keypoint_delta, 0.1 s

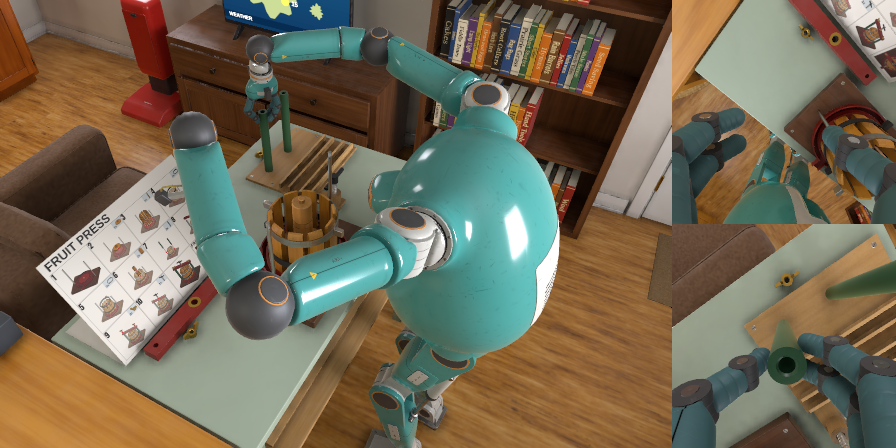R -208 927 1343, -8 98 17, 86 -2 51, 18, tips 0 -18 146, 12 19 147, -12 16 148. L -224 760 714, -1 100 1, -20 -1 98, 60, tips 0 39 145, 12 -38 147, -12 -38 147. Base. Camera 1129, 0 71 70, 100 0 0

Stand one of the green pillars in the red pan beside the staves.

R500500500514500509485501492t500516492i500488495m500487494 L500500500499500505501500496t500499500m500500500 B500500500
